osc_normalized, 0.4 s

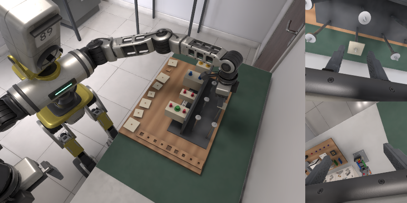R 421 -240 370, 0 0 -100, 0 100 0, 110. L 587 436 206, 16 4 -99, -24 97 0, 47. Base. Camera 671 -102 877, -37 41 -83, 74 67 0

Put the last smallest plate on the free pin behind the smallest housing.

[0.000, 0.000, 0.000, 0.000, 0.000, 0.000, -1.00, -0.547, -0.144, 0.105, -0.016, 0.054, 0.088, 0.14, 0.000, 0.000, 0.000]
